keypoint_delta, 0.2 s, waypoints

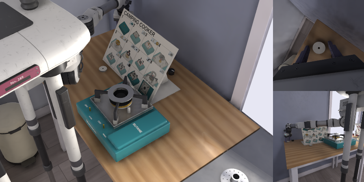R -77 1074 1652, 3 98 20, 99 0 -16, 63. Base. Camera 1089, 0 70 72, 100 1 0

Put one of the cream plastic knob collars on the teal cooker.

R500501500541499494462499506 B500500500
